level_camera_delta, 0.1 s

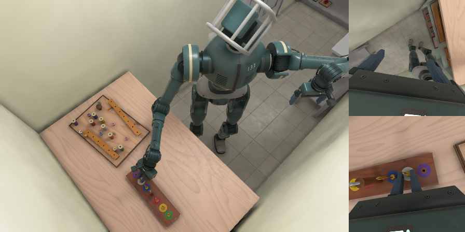R -193 1356 308, -38 87 -33, -66 0 75, 17. L 564 966 556, 0 100 0, -100 0 -3, 110. Base. Camera 1421, -1 89 45, 100 1 0

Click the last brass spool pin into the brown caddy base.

R511466516500501500500 L500500500
